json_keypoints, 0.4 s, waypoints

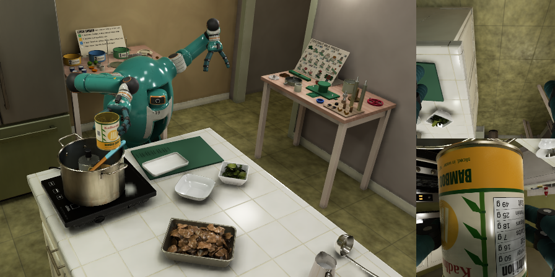R 530 -656 378, 43 -83 -35, 89 46 -1, 77, tips 0 -50 145, 12 44 147, -12 44 147. L 278 309 306, 28 -11 -95, 35 94 0, 126, tips 0 75 145, 12 -74 146, -12 -74 146. Base. Camera 1621 -1476 1115, -53 69 -50, 77 63 6
{"right": {"points": [478.1, -556.2, 419.7, 486.9, -678.5, 378.4, 572.8, -633.7, 377.6], "thumb": [0.0, -49.9, 145.3], "index": [11.5, 44.1, 146.6], "middle": [-11.5, 44.0, 146.6]}, "left": {"points": [244.1, 322.2, 420.5, 303.6, 378.0, 306.1, 253.0, 240.9, 306.3], "thumb": [0.0, 74.9, 145.2], "index": [11.5, -73.9, 146.3], "middle": [-11.5, -73.9, 146.4]}, "base": [0.0, 0.0, 0.000]}

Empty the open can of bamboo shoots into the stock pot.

{"right": {"points": [478.1, -555.9, 419.7, 493.5, -674.8, 378.2, 566.3, -636.8, 377.7], "thumb": [0.0, -24.6, 142.9], "index": [11.5, 24.6, 144.6], "middle": [-11.5, 24.5, 144.3]}, "left": {"points": [244.3, 322.5, 420.5, 303.7, 378.3, 306.1, 253.2, 241.2, 306.3], "thumb": [0.0, 74.4, 145.1], "index": [11.5, -73.8, 146.4], "middle": [-11.5, -74.5, 146.4]}, "base": [0.2, 0.2, 0.000]}
